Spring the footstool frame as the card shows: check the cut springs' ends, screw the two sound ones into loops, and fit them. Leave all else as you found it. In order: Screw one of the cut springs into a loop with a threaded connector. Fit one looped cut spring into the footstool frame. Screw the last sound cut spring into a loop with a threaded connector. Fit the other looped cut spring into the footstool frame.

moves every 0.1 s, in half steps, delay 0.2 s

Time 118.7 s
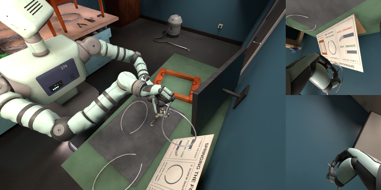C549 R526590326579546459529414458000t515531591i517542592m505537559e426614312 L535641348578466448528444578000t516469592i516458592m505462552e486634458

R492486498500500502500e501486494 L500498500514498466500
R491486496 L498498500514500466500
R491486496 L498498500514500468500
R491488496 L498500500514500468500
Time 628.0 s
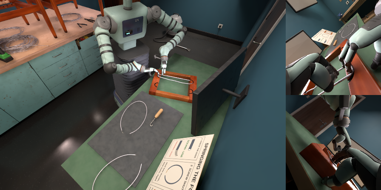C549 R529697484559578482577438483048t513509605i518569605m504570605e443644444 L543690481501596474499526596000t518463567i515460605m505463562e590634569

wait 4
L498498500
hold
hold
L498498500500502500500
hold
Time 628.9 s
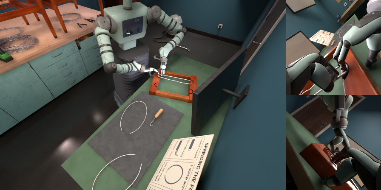C549 R529697485559578483577438483048t513509605i518569605m503570605e443644444 L543693482500597474500526597000t518463567i515460605m505463562e589636570

hold
hold
Ri503484497
Rm499475494
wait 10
Ri503485498
hold
hold
hold
hold
Ri503485498
L498498501500502500500
Ri503486498m500476495 L499498504500508500500
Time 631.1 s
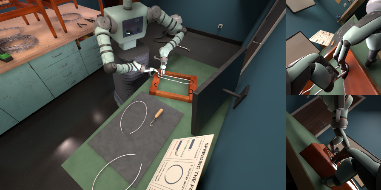C549 R529697485559579483577438483047t513509605i518569605m503570605e443644444 L543693482500597474501526597000t518463567i515460605m505463562e590636570

L499498506500510500500
L500498508500508500500
L500498508500506500500
Rm499475495 L500500508500504500500
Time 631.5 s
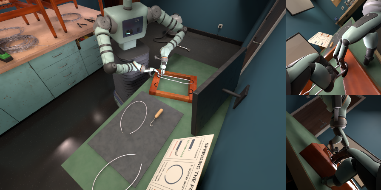C549 R529697484559579483577438483047t513509605i518569605m504570605e443644444 L543693483498596474507526596000t518463567i515460605m505463562e591633571

L500500510500504500500
L500498510
L502498511
L502500511498500500500i500504499
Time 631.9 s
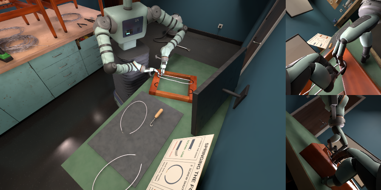C549 R529697484559579483577438483048t513509605i518569605m504570605e443644444 L543693485497596474509527596000t518463567i514457605m505463562e591632572

L502502509496500499500i501506498
L502506507494498501500i501508498
L502510507492498500500i501509497
L502512507492500500500i501511496
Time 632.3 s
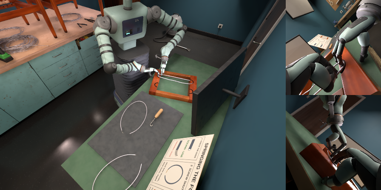C549 R529697484559579483577438483048t513509605i518569605m504570605e443644444 L543693486497596471509529595000t518463567i514454606m505463562e591633574

L503514505494500501500i502512496
Ri503485497 Li502512496
Li502513496
Rm499474494 Li502513495
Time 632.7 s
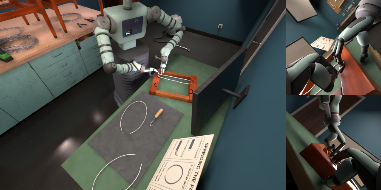C549 R529697485559579483577438483048t513509605i518570605m504570605e443644444 L543693486496594465509535593000t518463567i514455606m505463562e589635578

Li502514495
Li503515494
Ri503484497 Li503515494
Ri503484498
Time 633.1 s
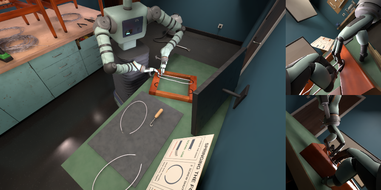C549 R529697485559579483577438483048t513509605i518570605m503570605e443644444 L543694486496594465509535593000t518463567i514457606m505463562e589636578

Li503515494
hold
Li503516493
hold
hold
Li503516493
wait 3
Li503516493
hold
hold
L502508511i503516492
L503508513500500500500
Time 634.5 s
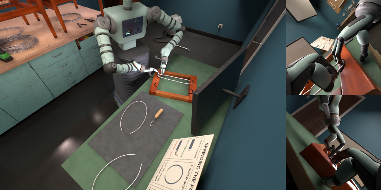C549 R529697485559579483577438484048t513509605i518569605m503570605e443644444 L543694486496594465509535593000t518463567i514459605m505463562e589636578

Ri503483498 L503508515498500500500
Rm500474494 L501502515
L503500515498500500500
L503500513
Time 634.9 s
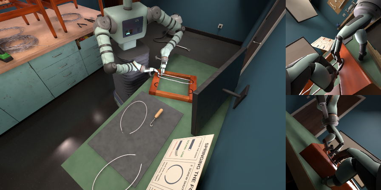C549 R529697485559579483577438484048t513509605i518569606m503570605e443644444 L543695487496593464509536593000t518463567i514459605m505463562e588636580

Ri502483497m499474494 L502500511498498500500
Ri501483497 L502500511i504519491
L502500509500500500500i504520491
hold
